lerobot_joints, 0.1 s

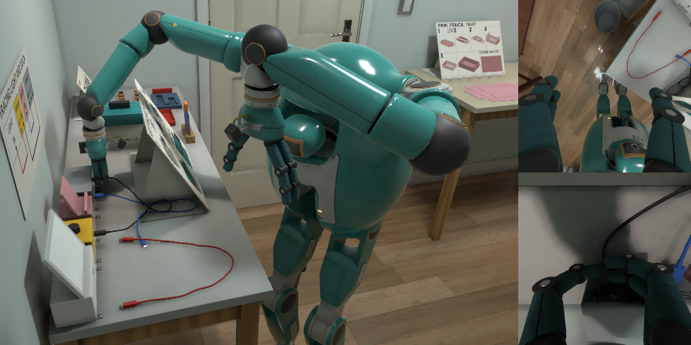R joints 85 93 -115 89 109 -49 -59, 373 -552 27, 0 1 -100, 48 88 0, 4, tips 0 -12 129, 12 7 129, -12 10 130. L joints 99 49 -53 98 -77 110 -16, 426 105 335, 0 0 -100, 0 -100 0, 126, tips 0 75 145, 12 -74 147, -12 -74 147. Torso joints 482. Base. Camera 963 552 757, -66 -55 -51, -66 75 4
{"right_j1.pos": 85.4, "right_j2.pos": 93.4, "right_j3.pos": -115.3, "right_j4.pos": 88.5, "right_j5.pos": 109.4, "right_j6.pos": -49.5, "right_j7.pos": -59.0, "right_grip.pos": 3, "right_thumb_x.pos": 0.0, "right_thumb_y.pos": -12.2, "right_thumb_z.pos": 129.0, "right_index_x.pos": 11.5, "right_index_y.pos": 7.0, "right_index_z.pos": 129.0, "right_middle_x.pos": -11.5, "right_middle_y.pos": 10.1, "right_middle_z.pos": 130.2, "left_j1.pos": 99.1, "left_j2.pos": 49.4, "left_j3.pos": -53.3, "left_j4.pos": 98.1, "left_j5.pos": -77.1, "left_j6.pos": 110.3, "left_j7.pos": -16.2, "left_grip.pos": 100, "left_thumb_x.pos": 0.0, "left_thumb_y.pos": 75.1, "left_thumb_z.pos": 145.4, "left_index_x.pos": 11.5, "left_index_y.pos": -74.1, "left_index_z.pos": 146.5, "left_middle_x.pos": -11.5, "left_middle_y.pos": -74.1, "left_middle_z.pos": 146.5, "t1.pos": 481.5, "forward.pos": 0.0, "left.pos": 0.0, "turn_left.pos": 0.0}

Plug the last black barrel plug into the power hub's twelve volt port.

{"right_j1.pos": 85.5, "right_j2.pos": 93.7, "right_j3.pos": -115.3, "right_j4.pos": 89.3, "right_j5.pos": 108.9, "right_j6.pos": -49.5, "right_j7.pos": -58.5, "right_grip.pos": 0, "right_thumb_x.pos": 0.0, "right_thumb_y.pos": 0.6, "right_thumb_z.pos": 120.3, "right_index_x.pos": 11.5, "right_index_y.pos": -2.0, "right_index_z.pos": 123.7, "right_middle_x.pos": -11.5, "right_middle_y.pos": -1.7, "right_middle_z.pos": 123.7, "left_j1.pos": 99.0, "left_j2.pos": 49.4, "left_j3.pos": -53.3, "left_j4.pos": 98.1, "left_j5.pos": -77.1, "left_j6.pos": 110.3, "left_j7.pos": -16.2, "left_grip.pos": 100, "left_thumb_x.pos": 0.0, "left_thumb_y.pos": 75.1, "left_thumb_z.pos": 145.4, "left_index_x.pos": 11.5, "left_index_y.pos": -74.1, "left_index_z.pos": 146.5, "left_middle_x.pos": -11.5, "left_middle_y.pos": -74.1, "left_middle_z.pos": 146.5, "t1.pos": 481.5, "forward.pos": 0.1, "left.pos": 0.0, "turn_left.pos": 0.0}
